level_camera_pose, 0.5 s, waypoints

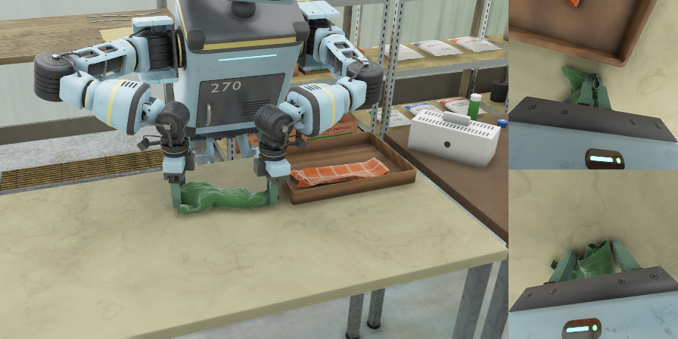R -191 743 1201, 1 100 0, 4 0 100, 69. L 44 740 1179, -1 100 0, 34 0 -94, 5. Base. Camera 757, 0 49 87, 100 0 0
R452686550501600500504500600069 L511685545499600500534500406005 B500500500

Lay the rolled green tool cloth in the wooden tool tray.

R452686550501600500504500600063 L511685545499600500534500406000
